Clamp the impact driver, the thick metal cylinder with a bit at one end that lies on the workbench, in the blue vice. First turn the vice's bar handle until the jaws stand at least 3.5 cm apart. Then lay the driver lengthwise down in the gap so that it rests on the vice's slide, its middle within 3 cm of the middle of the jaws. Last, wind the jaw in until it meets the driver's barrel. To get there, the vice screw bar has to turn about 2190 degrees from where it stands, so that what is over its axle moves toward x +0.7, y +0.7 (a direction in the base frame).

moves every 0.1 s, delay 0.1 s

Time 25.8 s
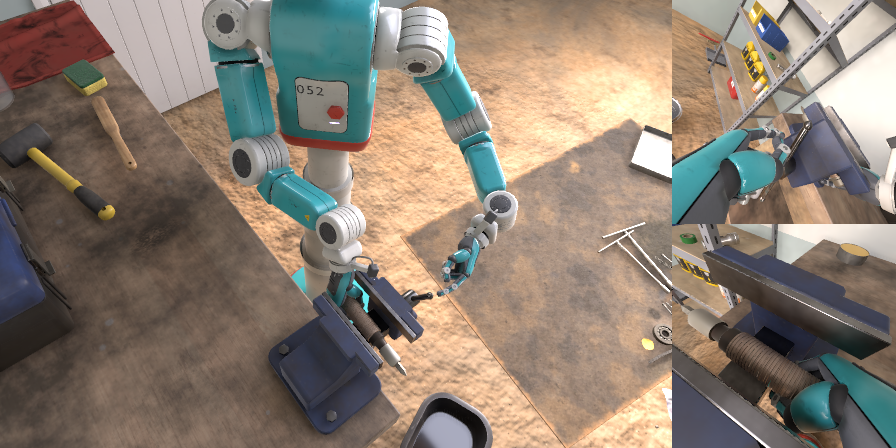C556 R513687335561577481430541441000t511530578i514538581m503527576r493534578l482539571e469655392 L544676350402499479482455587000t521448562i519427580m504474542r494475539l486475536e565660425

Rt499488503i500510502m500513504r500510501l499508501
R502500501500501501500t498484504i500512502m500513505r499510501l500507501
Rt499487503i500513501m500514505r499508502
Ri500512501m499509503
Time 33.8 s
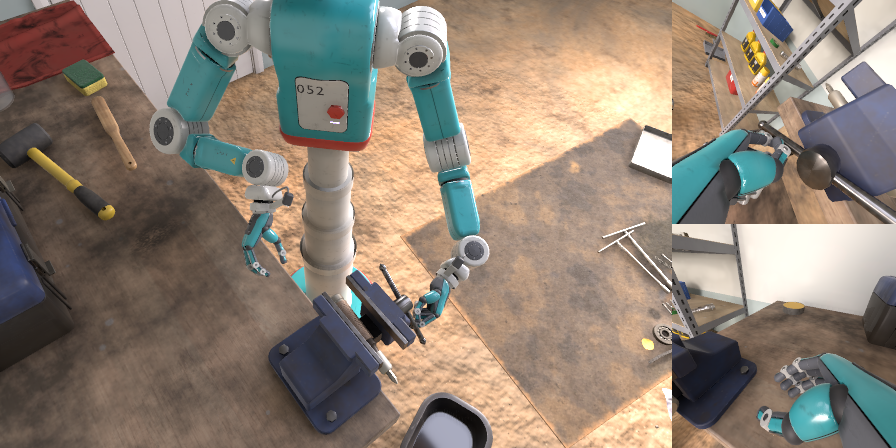C556 R476675350551568447423508436025t510514582i514548583m503548583r492548580l482550572e430657410 L535693339402500479482454587000t521449563i511440583m504474542r494475539l486475536e556664409

L483450520i507492498
L471467536i509496499
L464486544i510502502e506494535
L464511542i506507504
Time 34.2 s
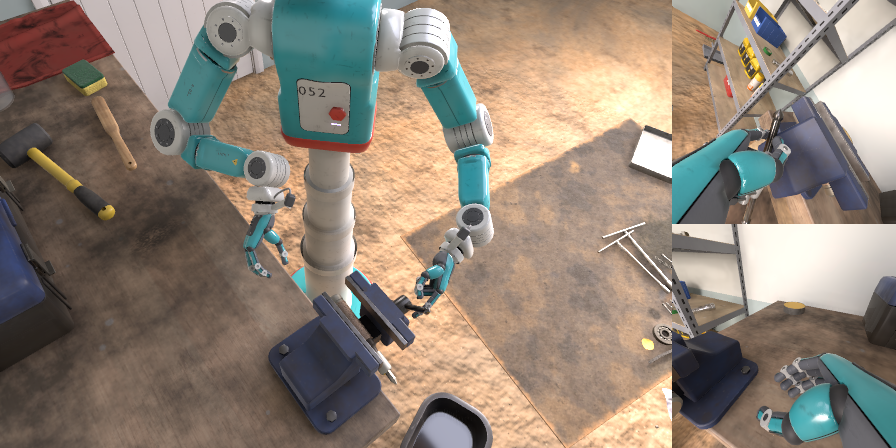C556 R477675350551568447423508436025t510514582i514548583m503548583r492548580l482550572e430657411 L530675344402500479481454587000t521449563i513417574m504474542r494475539l486475536e565660421

L469532535i501513508
L481548519
L495556500i489510508
L510551480i485506505
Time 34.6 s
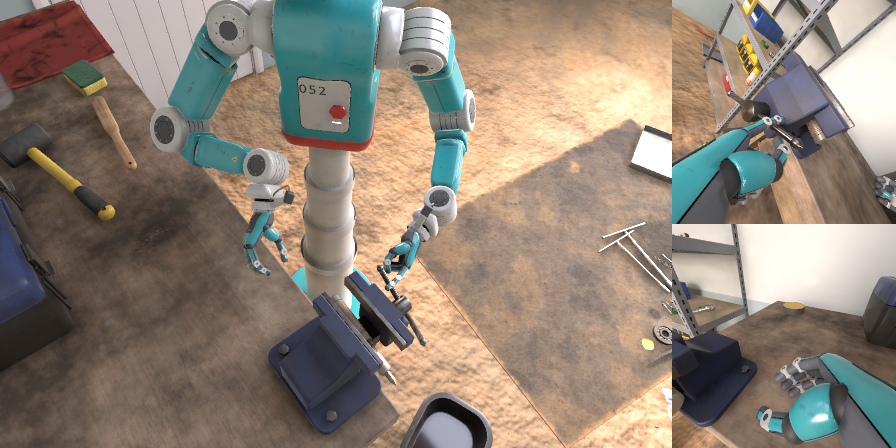C556 R477675351551568447423508436025t510514582i514548583m503548583r492548580l482550572e430657411 L520685357402500478480456588000t521449563i534424576m504474542r494475539l486475536e557663431

L521537465i486501502
L528514456i488499501
L531491455i493494499
L526468463i495488497
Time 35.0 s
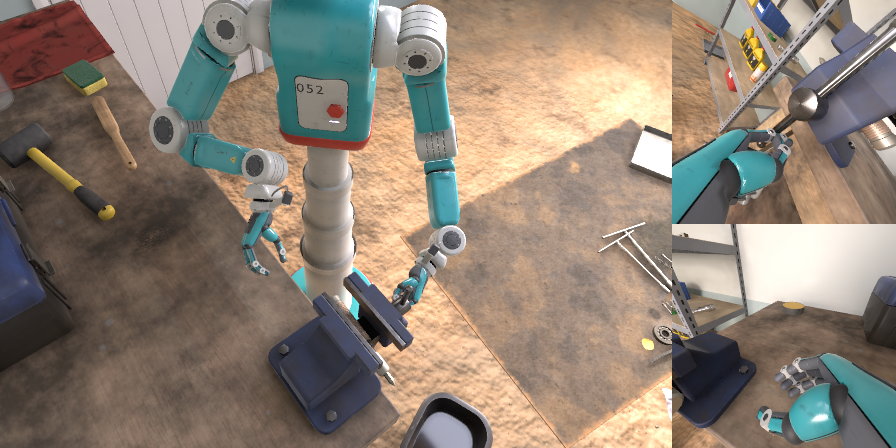C556 R476675351551568447423508436025t510514582i514548583m503548583r492548580l482550572e430657411 L527700346402500479481455588000t521449563i518442584m504474542r494475539l486475536e551666415

L517452475i497486496
L502445495i501487497
L488447513i505491498
L474461531i508494499
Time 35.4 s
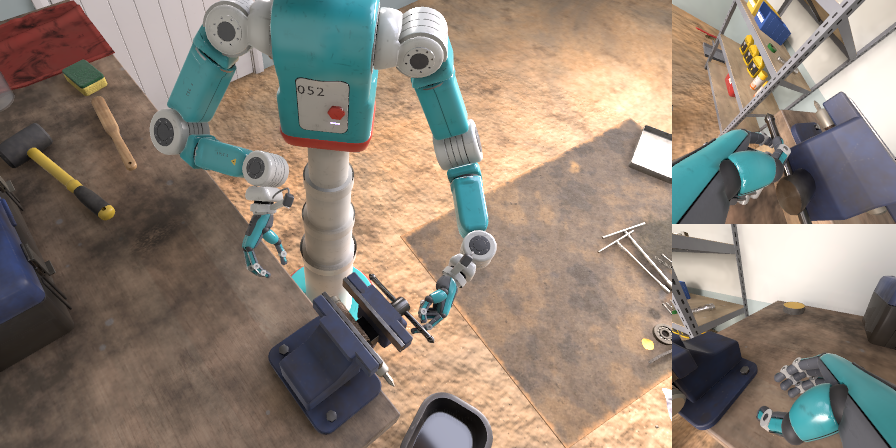C556 R477675350551568447423508436025t510514582i514548583m503548583r492548580l482550572e430657411 L534684336402500479481454587000t521449563i508430580m504474542r494475539l486475536e561662411

L465478542i510498500e513491533
L463502544i508504503
L466525539i501511507
L477544524i497514509
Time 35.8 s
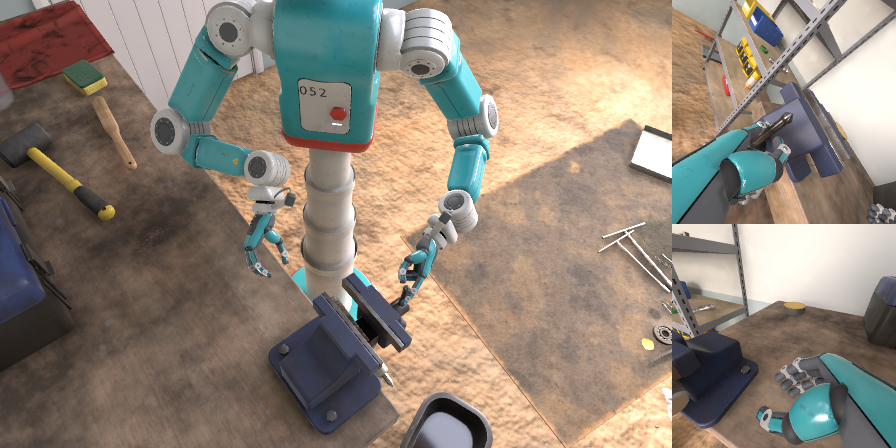C556 R477675350551568447423508436025t510514582i514548583m503548583r492548580l482550572e430657411 L524676350402500478481455587000t521449563i523413571m504474542r494475539l486475536e566659426

L489555507i491511508
L504553487i486508506
L517543470i486503503
L527522458i487500501
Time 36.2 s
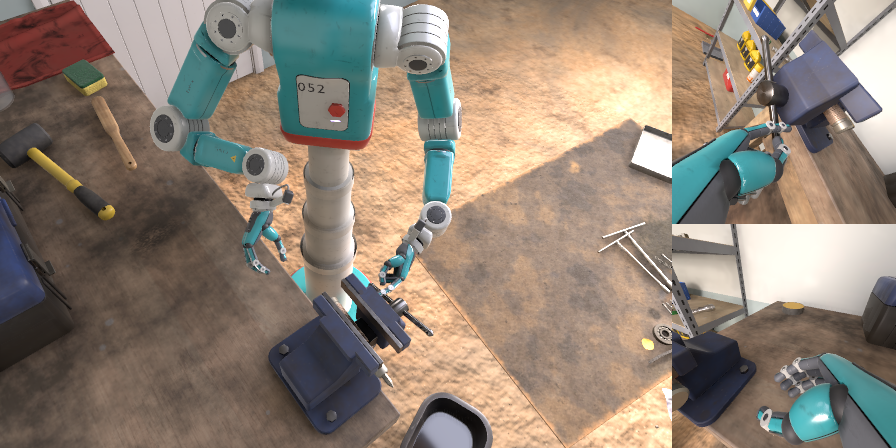C556 R476675351551568447423508436025t510514582i514548583m503548583r492548580l482550572e430657411 L520694355402500478481456588000t521449563i529432580m504474542r494475539l486475536e552666426

L531499454i491495499
L528475459i494493499
L521457470i497489498
L507447488i499489498
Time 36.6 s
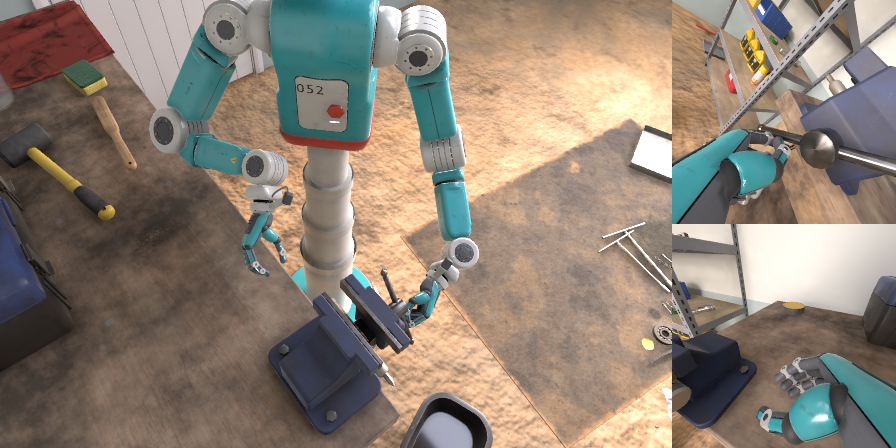C556 R476675350551568447423508436025t510514582i514548583m503548583r492548580l482550572e430657411 L531696339402500479481455587000t521449563i513442583m504474542r494475539l486475536e554665408

L493444507i503487497
L478455526i506491497
L468471539i509496499e520489531
L463495544i509501501
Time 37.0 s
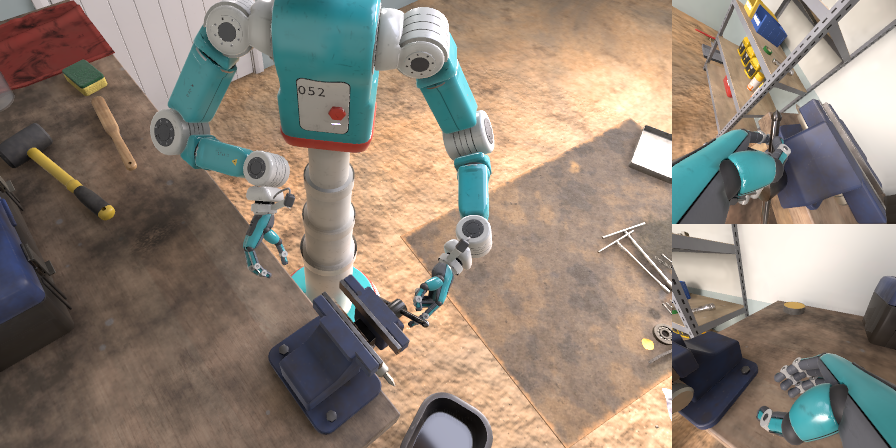C556 R477675350551568447423508436025t510514582i514548583m503548583r492548580l482550572e430657411 L530677339402500479481454587000t521449563i508421576m504474542r494475539l486475536e565660416

L464517542i506506504
L473538530i501510507
L484552514i493515510
L500555493i486513509
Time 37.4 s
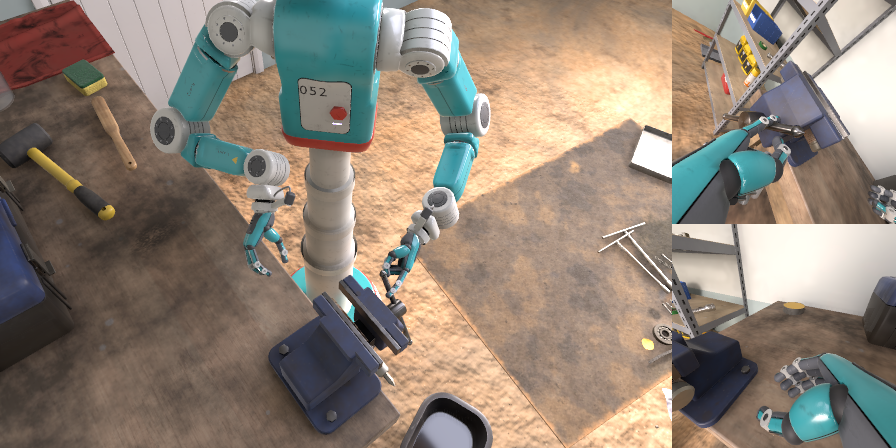C556 R477675351551568447423508436025t510514582i514548583m503548583r492548580l482550572e429657411 L518682354402500478480456588000t521449563i533417571m504474542r494475539l486475536e562661428

L510548478i481506506
L508530480i483500502
L503512490i488496500
Li495496499
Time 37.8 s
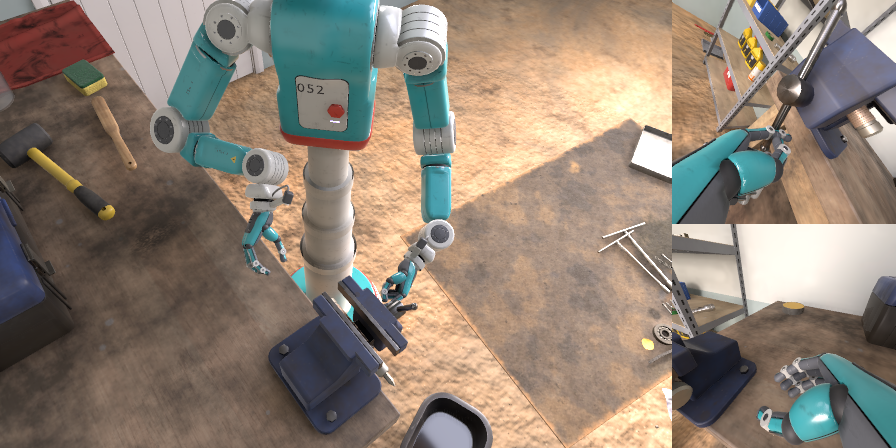C556 R476675350551568447423508436025t510514582i514548583m503548583r492548580l482550572e430657411 L520700350402500479481456588000t521449563i520434582m504474542r494475539l486475536e550667420

Li501495499
hold
L499499501i503497499
L507499490
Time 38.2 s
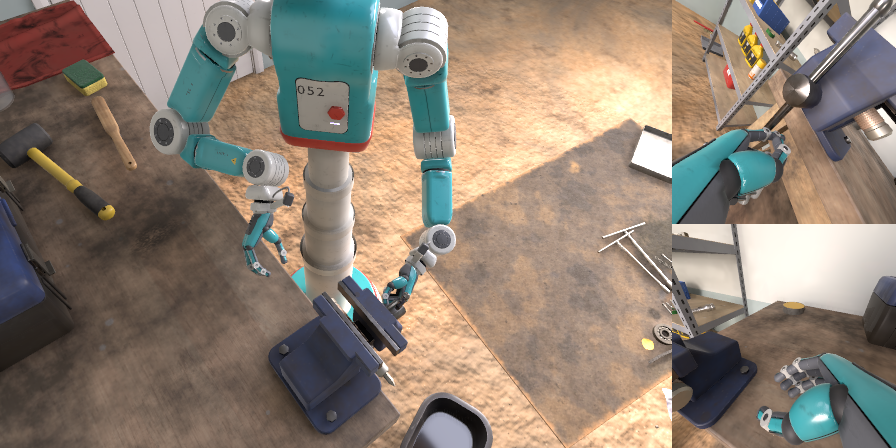C556 R477675350551568447423508436025t510514582i514548583m503548583r492548580l482550572e430657411 L521700350402499479482455587000t521449563i517429581m504474542r494475539l486475536e550667419

L521500472
L529489461i502497499
L529470461
L521454473i504491497
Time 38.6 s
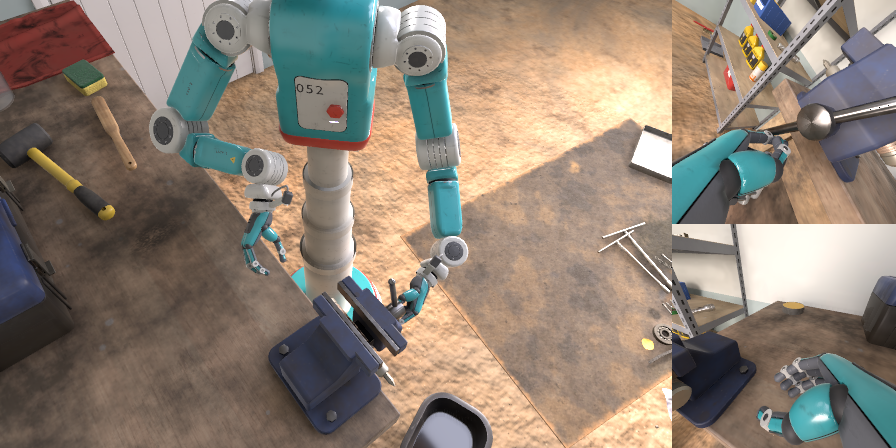C556 R476675351551568447423508436025t510514582i514548583m503548583r492548580l482550572e430657411 L527699341402499480482454587000t521449563i514437583m504474542r494475539l486475536e552666409

L507445490i505493497
L491447511t501500500i506493497
L477457529i508495498e529485528
L468475540i508497499e520488529
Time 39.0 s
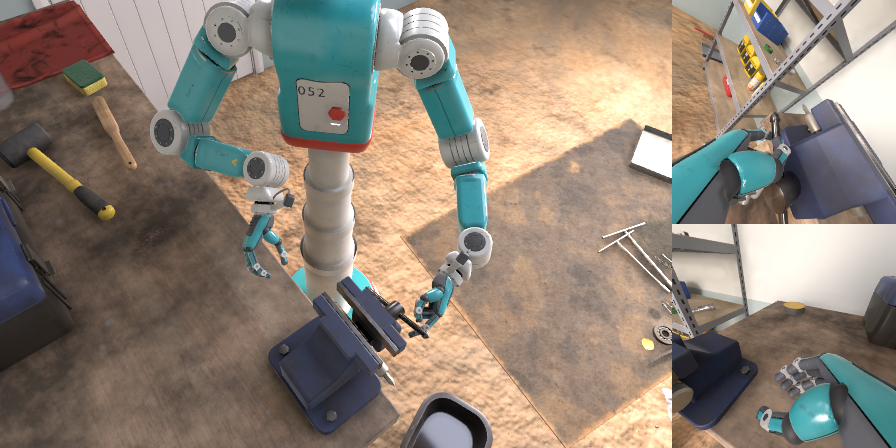C556 R477675350551568447423508436025t510514582i514548583m503548583r492548580l482550572e430657411 L531680336402500479482454587000t521449562i515424578m504474542r494475539l486475536e563661412

L464497545
L467521540i503507504
L474541529i498510506
L487552512i492511508
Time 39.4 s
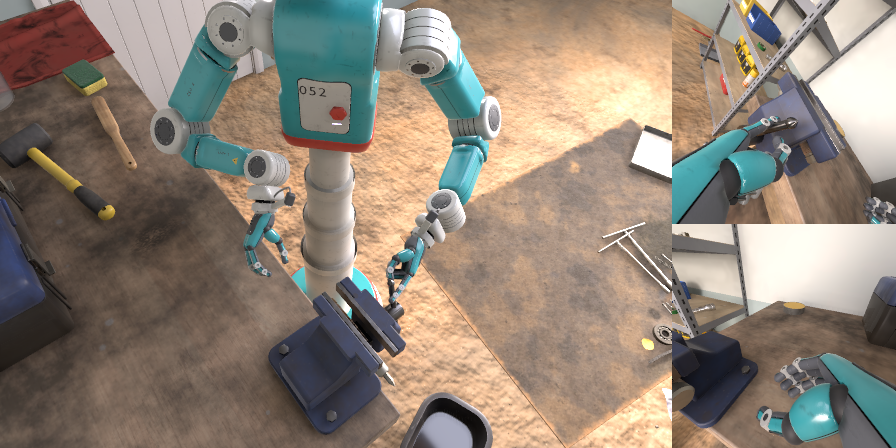C556 R477675350551568447423508436025t510514582i514548583m503548583r492548580l482550572e430657411 L519678351402499478481456588000t522449562i532415571m504474542r494475539l486475536e566659424

L502556493i486509508
L515547475i482502504
L525530461i483497502
L530507455i486495500
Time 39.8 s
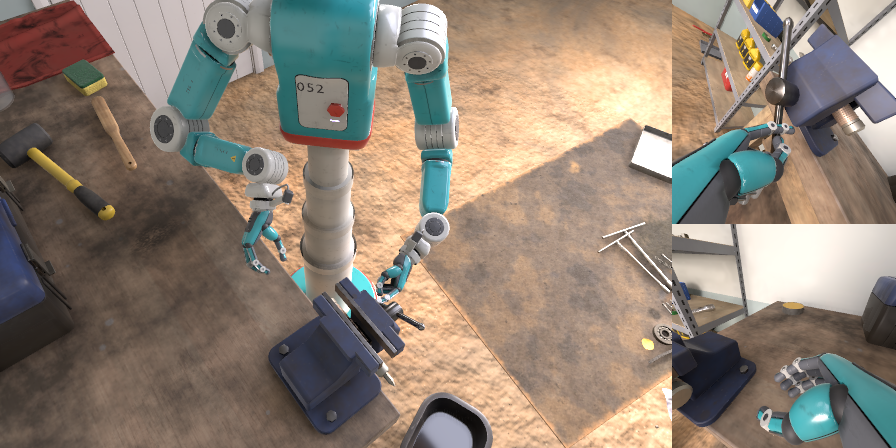C556 R476675351551568447423508436025t510514582i514548583m503548583r492548580l482550572e430657411 L519697351402500479481457588000t522449562i530437581m504474542r494475539l486475536e551667420

L530483456i492490498
L523463467i496487497
L512449482i500486497
L498446502i503488497
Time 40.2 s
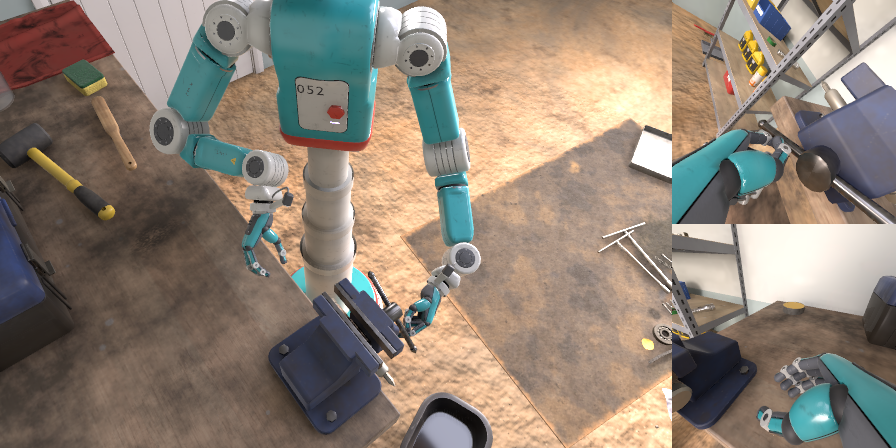C556 R476675350551568447423508436025t510514582i514548583m503548583r492548580l482550572e430657411 L530693335402500479482454587000t522449562i511438582m504474542r494475539l486475536e555664406

L483450521499500500500i507492498e533485524
L471466535i509497499e527485527
L464487544i509502501e514491526
L464510543i506509505e495504525
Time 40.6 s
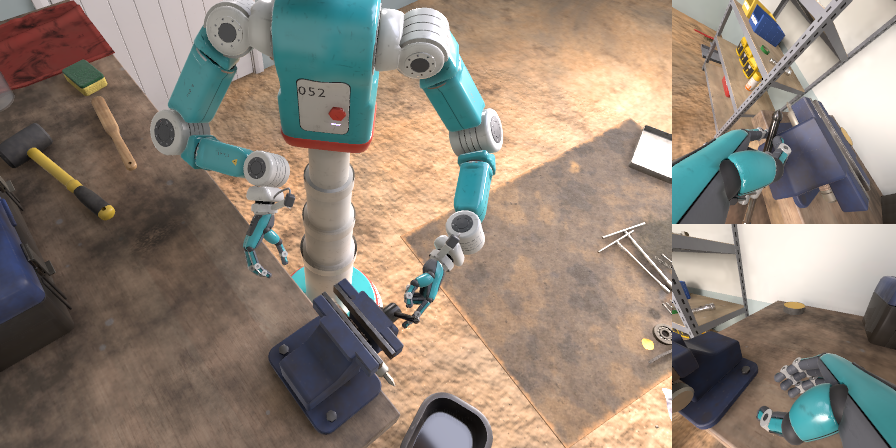C556 R477675350551568447423508436025t510514582i514548583m503548583r492548580l482550572e430657411 L526675340402500478481454587000t522449562i513416574m504474542r494475539l486475536e568658415

L470532536i500512507
L481547520i495514509
L494556502i487513509
L508552483i483506506
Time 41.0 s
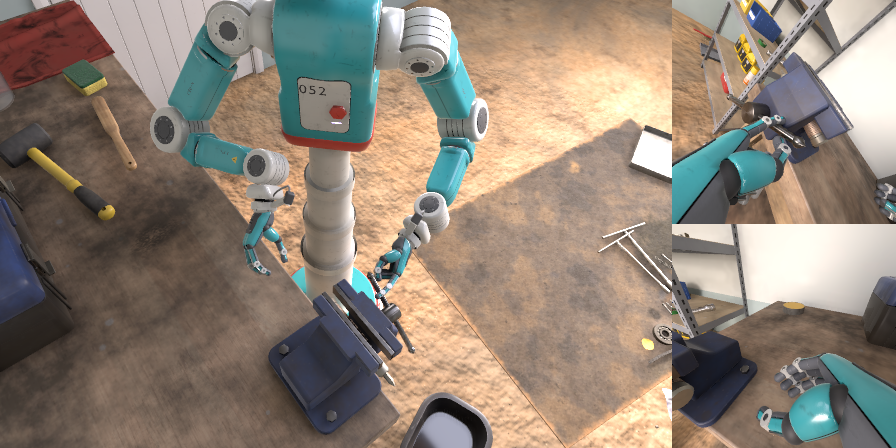C556 R477675351551568447423508436025t510514582i514548583m503548583r492548580l482550572e430657411 L515685353402500478480456588000t522449562i535425576m504474542r494475539l486475536e561662425

L520539467i484501502
L528516457i487499501
L531492455i493493498
L527471462i496488498
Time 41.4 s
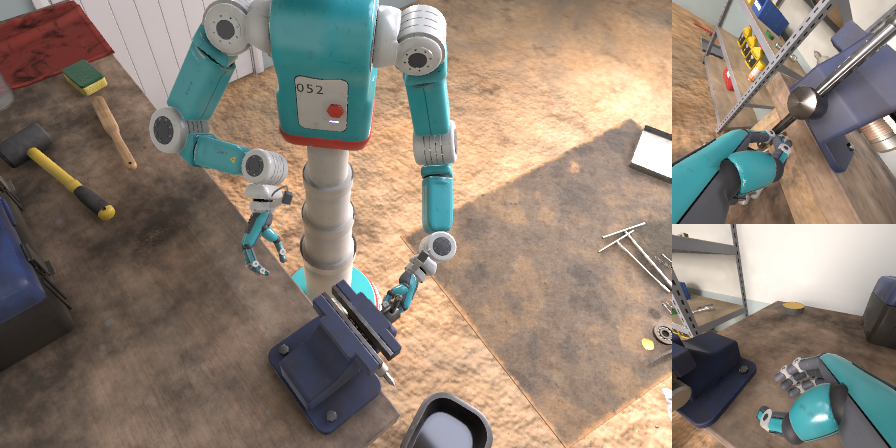C556 R476675351551568447423508436025t510514582i514548583m503548583r492548580l482550572e430657411 L522700343402500479481455587000t522449563i517443584m504474542r494475539l486475536e551666412

L518453475i498485497
L504446493i501487497
L489446512i505488497
L479457524i507494498e530485521
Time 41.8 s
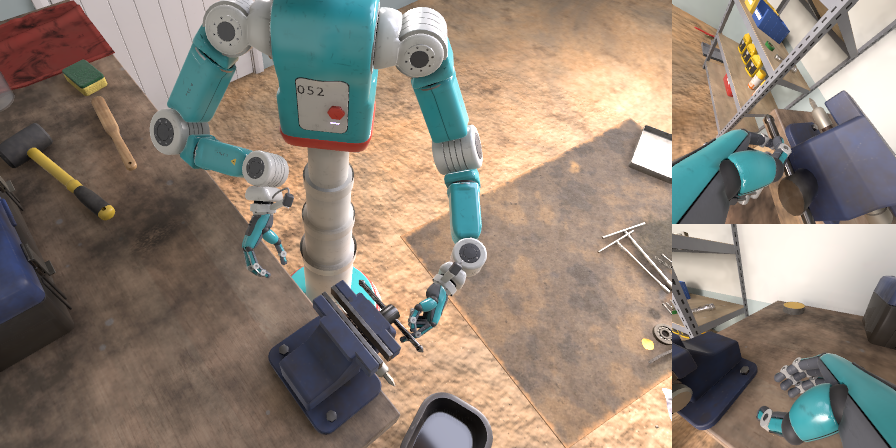C556 R477675350551568447423508436025t510514582i514548583m503548583r492548580l482550572e430657411 L530685332402500479481454587000t522449563i507431581m504474542r494475539l486475536e560662407

L477472527498501501500i509498500e522487516
L480486524i510503502
L484495519i508505503
L487499513i506506503
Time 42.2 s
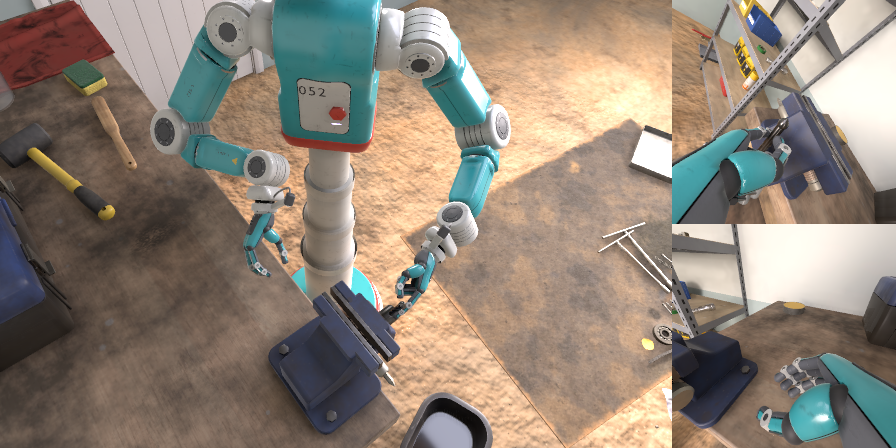C556 R477675350551568447423508436025t510514582i514548583m503548583r492548580l482550572e430657411 L522673342402500479481455587000t522449563i514417575m504474542r494475539l486475536e570656415

L491500510i504509504
L494500507i503511505
Li501513506
Li500514506
